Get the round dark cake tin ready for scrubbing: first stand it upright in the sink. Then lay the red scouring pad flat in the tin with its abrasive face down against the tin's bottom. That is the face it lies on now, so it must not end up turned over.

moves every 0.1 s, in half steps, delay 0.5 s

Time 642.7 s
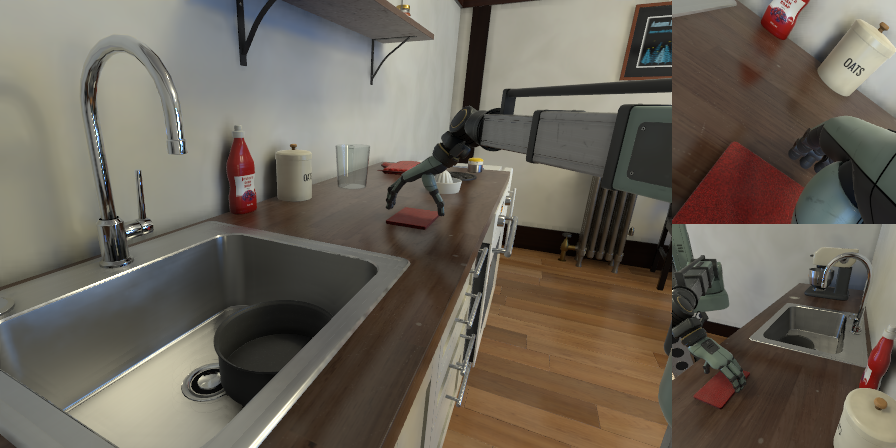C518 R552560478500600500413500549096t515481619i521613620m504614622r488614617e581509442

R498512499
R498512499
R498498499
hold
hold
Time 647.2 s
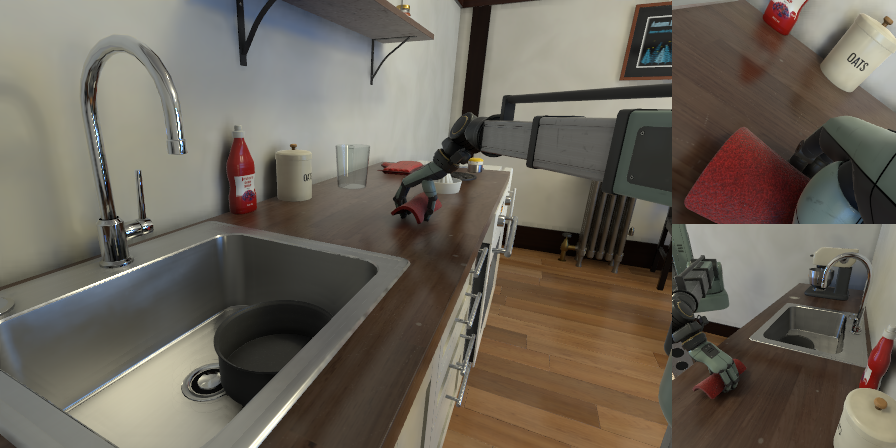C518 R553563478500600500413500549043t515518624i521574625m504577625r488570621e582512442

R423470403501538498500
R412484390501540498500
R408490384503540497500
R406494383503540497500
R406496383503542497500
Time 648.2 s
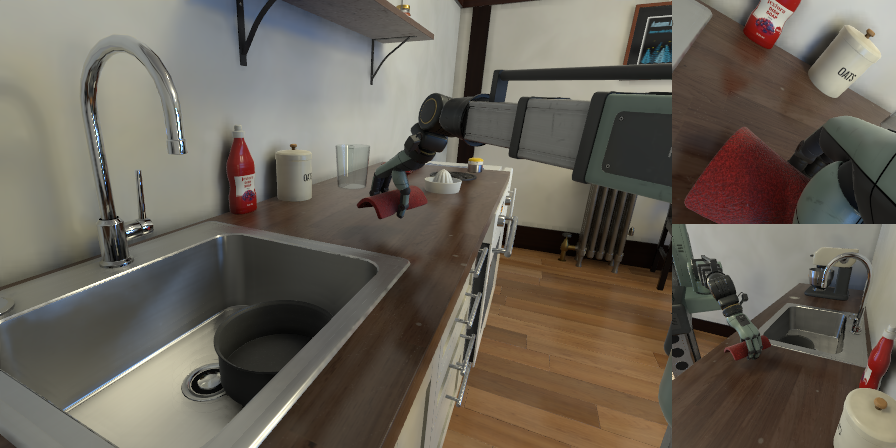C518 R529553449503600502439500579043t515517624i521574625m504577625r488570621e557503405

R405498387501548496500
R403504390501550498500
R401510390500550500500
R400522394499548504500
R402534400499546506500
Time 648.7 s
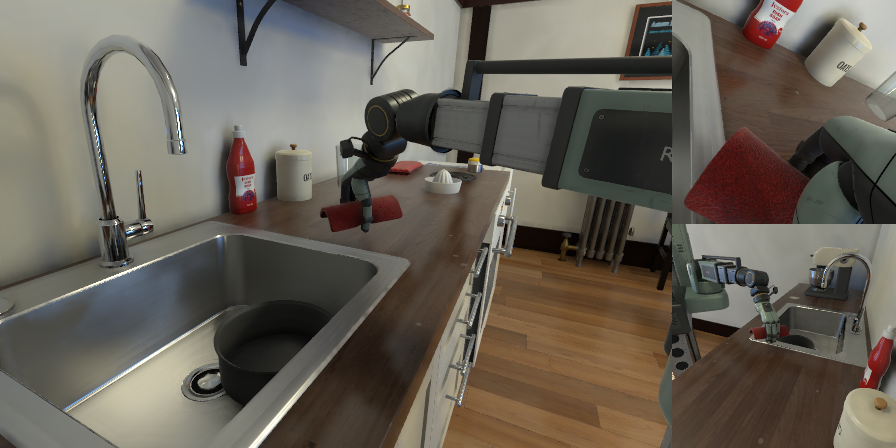C518 R510553425507600502467500594043t515517624i521574625m504577625r488570621e535503379

R410558415500544510500
R419582429501542512500
R441600451500536510500
R460604469500528508500
R479592482499520504500
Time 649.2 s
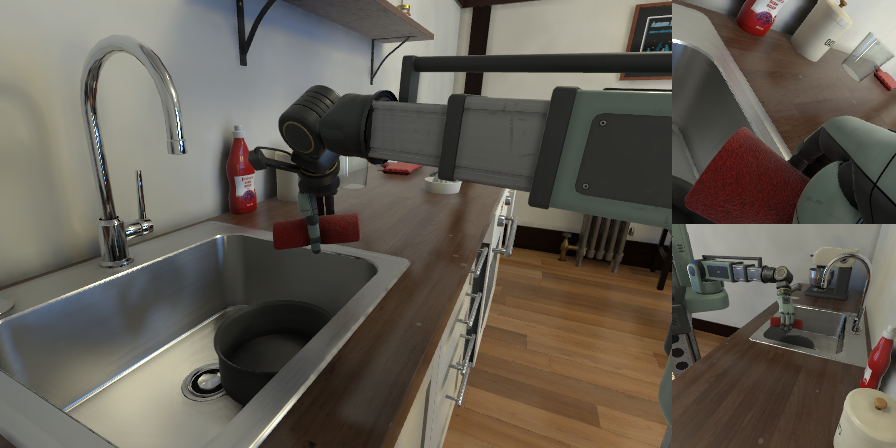C518 R490556402507600500501499600043t515517624i521574625m504577625r488570621e510506361

R490576492499514504500
R495548497
R498524499500504500500
hold
hold
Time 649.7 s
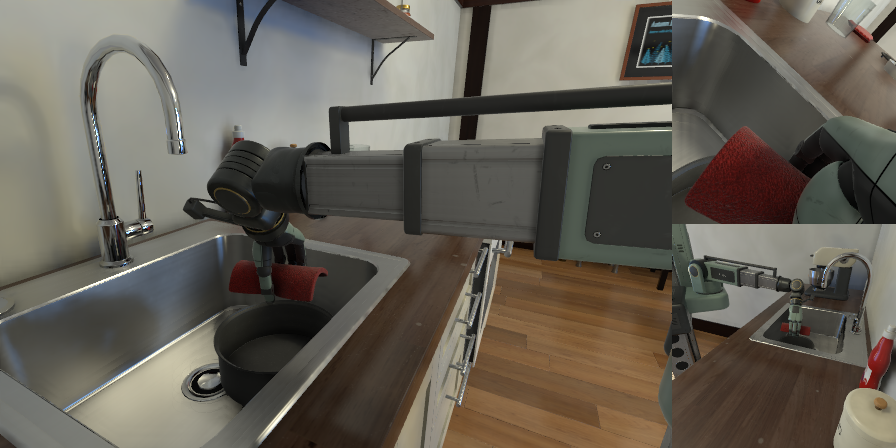C518 R477575392501600500526499597043t515517624i521574625m504577625r488570621e496521353

hold
hold
hold
hold
R500500502
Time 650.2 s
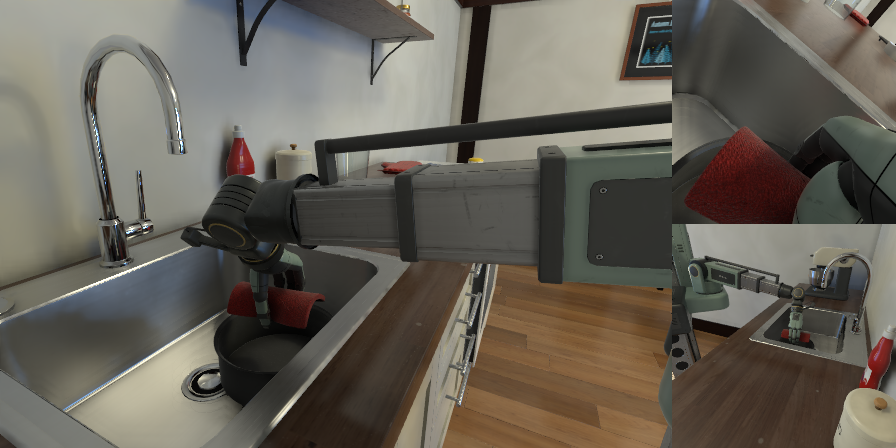C518 R477581392500600500529500596043t515517624i521574625m504577625r488570621e494527353

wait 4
R497518495
R494540491
R494570491
R495588495
R498588499
R500580498
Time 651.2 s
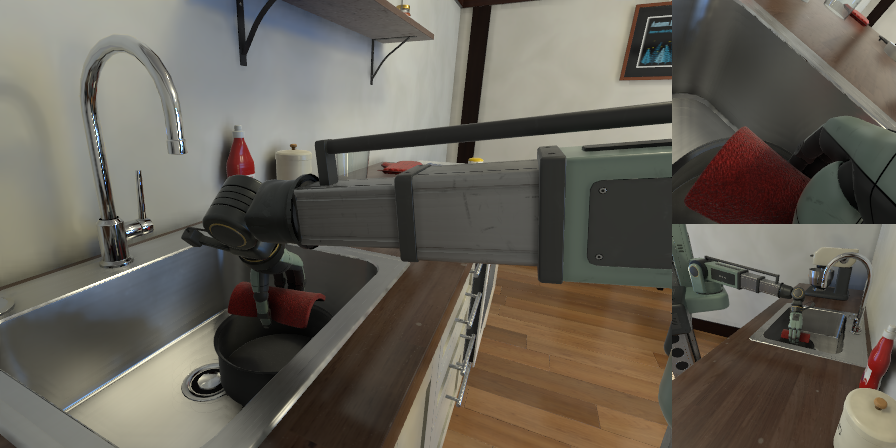C518 R477581392500600500529500596043t515517624i521574625m504577625r488570621e494527353

R500562500
R500546500
R500526500
hold
hold
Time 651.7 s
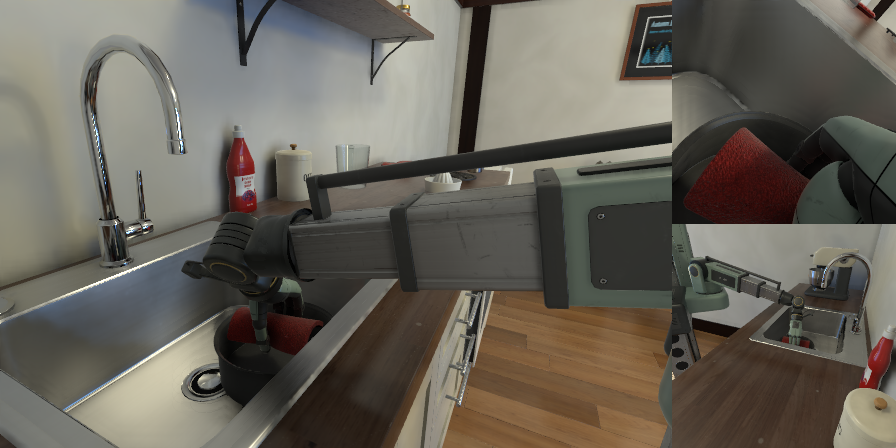C518 R476596391500600500529500596043t515517624i521574625m504577625r488570621e493541353

hold
hold
Rt500497501i500504501m500503501r499504501
Rt500484501i500517501m500516501r499518502
Rt500474499i500531498m500524501r500532500
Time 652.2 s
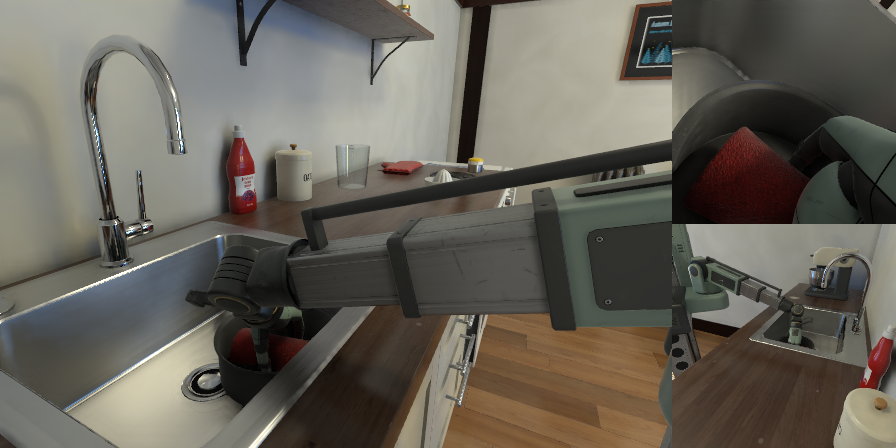C518 R476604391500600500529500596043t515517624i521574625m504577625r488570621e493546353

Rt500472496i500532495m500527498r500534497
Rt500475493i500525493m500521496
Rt500482493i500515494r500513496
Rt500494498i500503499
Rt500502500i500497501
R498490499t500504502
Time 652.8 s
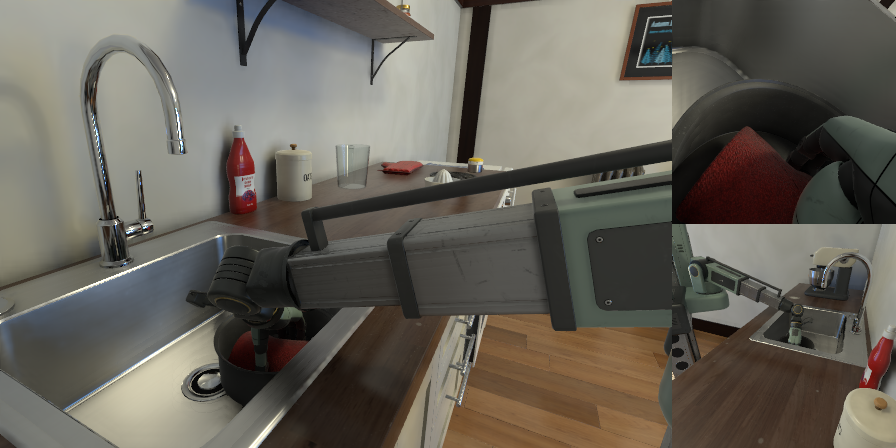C518 R476604391500600500529500596094t515493624i521603624m504600626r487600622e493546353

R498474500499500502500
R498452500
R500430500t500501500
R500408498
R501390498
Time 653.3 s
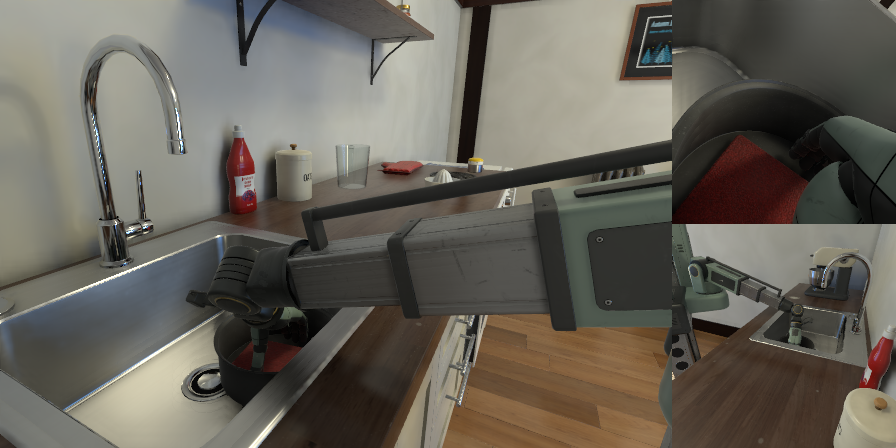C518 R476604391500600500529500596096t515481619i521612621m504612622r487613618e493546353

R510380491
R527380483
R544386471
R559394461
R569402454
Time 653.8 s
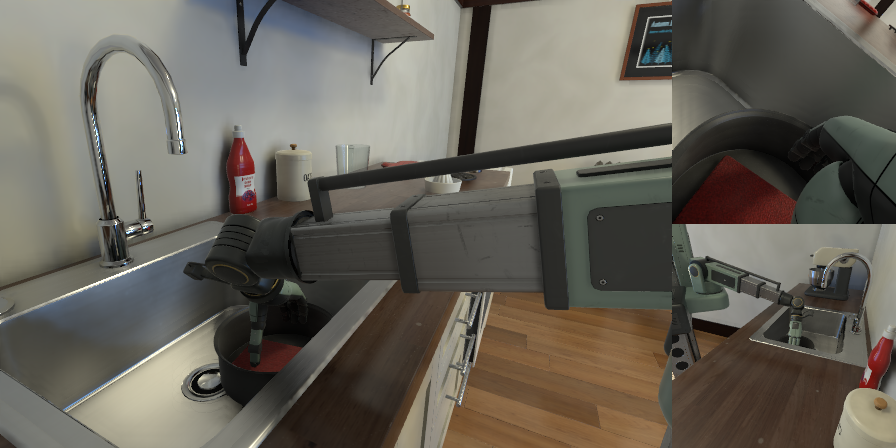C518 R476589391499600500529501596096t515482620i521611621m504612622r487613618e494533353

R575408451
R575414451
R567422455
R555434462
R540448472
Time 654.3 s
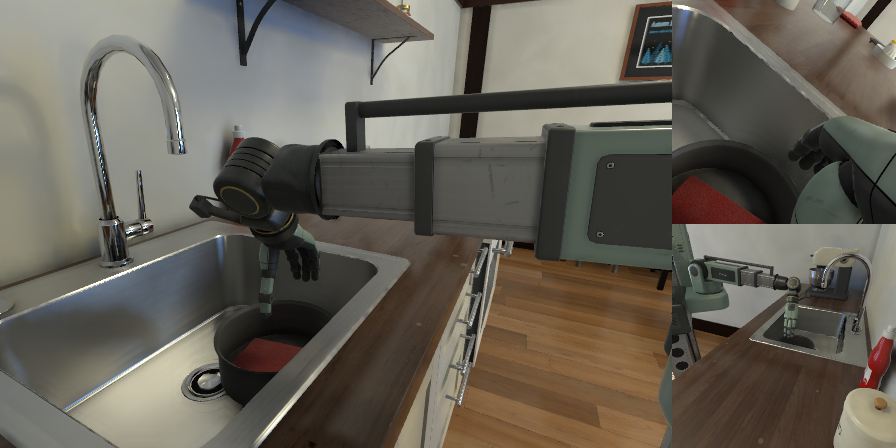C518 R485566385499600500529501596096t515482620i521611621m504612622r487613618e504514347

R528464481
hold
R505490495
R500496498
hold
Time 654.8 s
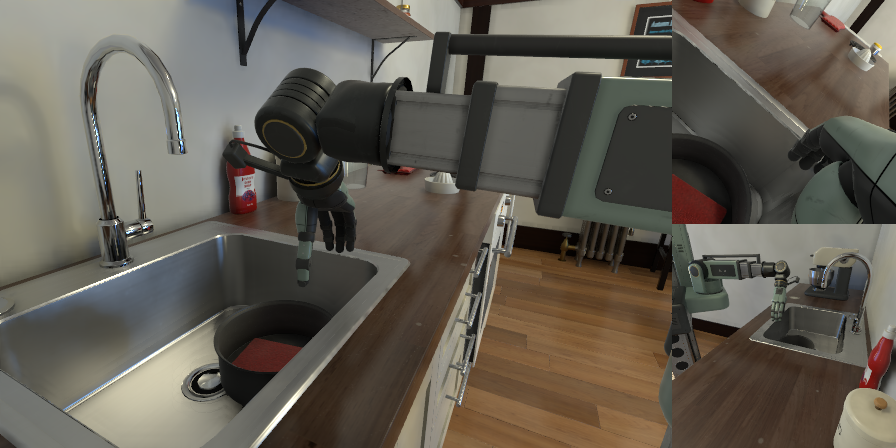C518 R498550377499600500529501596096t515482620i521611621m504612622r487613618e517501339

hold
hold
hold
hold
hold
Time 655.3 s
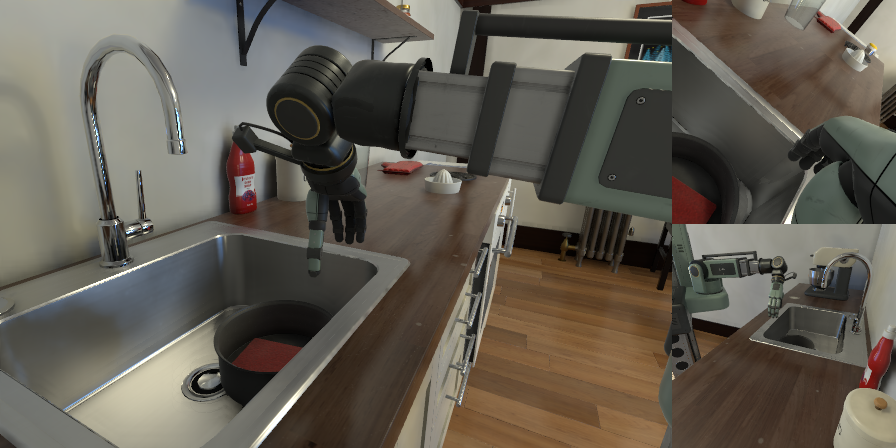C518 R500547375499600500529501596096t515482620i521611621m504612622r487613618e519499338

hold
hold
hold
hold
hold
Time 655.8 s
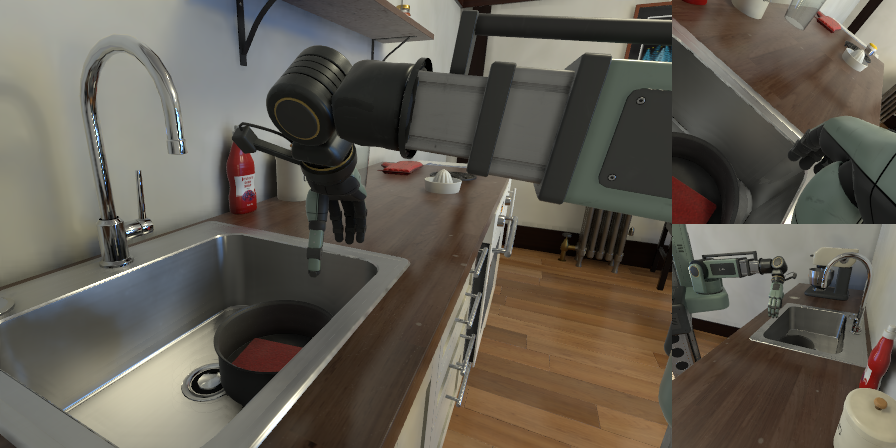C518 R500548375499600500529501596096t515482620i521611621m504612622r487613618e519499338

hold
hold
hold
hold
hold
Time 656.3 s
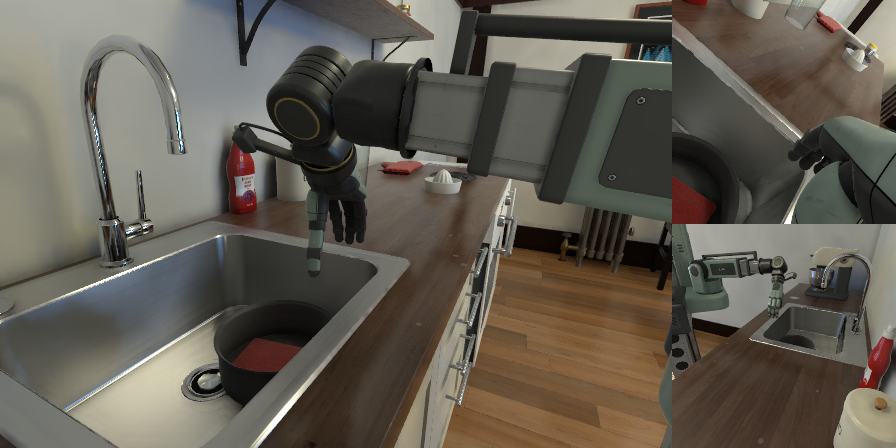C518 R500548375499600500529501596096t515482620i521611621m504612622r487613618e519499338

done
